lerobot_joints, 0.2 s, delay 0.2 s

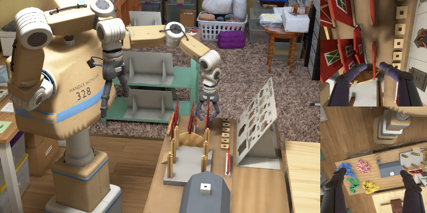R joints 158 18 -126 93 -84 61 57, 335 -233 535, 0 0 -100, 0 100 0, 126, tips 0 -74 146, 0 74 147. L joints 93 47 -126 65 -61 17 -54, 410 480 130, -5 -2 -100, 96 26 -6, 29, tips 0 23 146, 0 -23 146. Torso joints 620. Base. Camera 983 -1337 1181, -36 81 -46, 92 40 -1
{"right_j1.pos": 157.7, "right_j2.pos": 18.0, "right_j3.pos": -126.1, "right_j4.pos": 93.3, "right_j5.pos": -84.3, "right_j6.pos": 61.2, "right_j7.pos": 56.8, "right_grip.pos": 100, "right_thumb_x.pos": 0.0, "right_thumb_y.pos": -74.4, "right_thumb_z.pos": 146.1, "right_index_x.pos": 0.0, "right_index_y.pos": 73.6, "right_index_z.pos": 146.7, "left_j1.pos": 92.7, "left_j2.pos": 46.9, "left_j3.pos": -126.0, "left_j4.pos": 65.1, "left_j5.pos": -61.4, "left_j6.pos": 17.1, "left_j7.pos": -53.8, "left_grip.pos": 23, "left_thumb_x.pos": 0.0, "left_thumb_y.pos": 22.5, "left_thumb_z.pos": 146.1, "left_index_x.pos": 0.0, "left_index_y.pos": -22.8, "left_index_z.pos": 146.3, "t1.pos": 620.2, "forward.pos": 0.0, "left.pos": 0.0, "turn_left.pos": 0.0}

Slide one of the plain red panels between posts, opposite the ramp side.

{"right_j1.pos": 157.8, "right_j2.pos": 18.0, "right_j3.pos": -126.1, "right_j4.pos": 93.4, "right_j5.pos": -84.4, "right_j6.pos": 61.2, "right_j7.pos": 56.8, "right_grip.pos": 100, "right_thumb_x.pos": 0.0, "right_thumb_y.pos": -74.4, "right_thumb_z.pos": 146.1, "right_index_x.pos": 0.0, "right_index_y.pos": 73.6, "right_index_z.pos": 146.8, "left_j1.pos": 88.5, "left_j2.pos": 45.4, "left_j3.pos": -125.9, "left_j4.pos": 61.8, "left_j5.pos": -58.2, "left_j6.pos": 17.2, "left_j7.pos": -54.2, "left_grip.pos": 12, "left_thumb_x.pos": 0.0, "left_thumb_y.pos": 14.5, "left_thumb_z.pos": 146.1, "left_index_x.pos": 0.0, "left_index_y.pos": -16.4, "left_index_z.pos": 146.3, "t1.pos": 620.2, "forward.pos": 0.0, "left.pos": 0.0, "turn_left.pos": 0.0}
